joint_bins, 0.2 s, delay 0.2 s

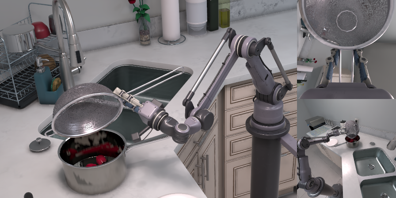R joints -29 36 122 -105 87 -31, 584 65 290, 52 -82 26, 32 47 82, 37. Camera 906 1408 1039, -26 -84 -49, -94 33 -8

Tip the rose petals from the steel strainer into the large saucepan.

127 131 132 124 128 126 66
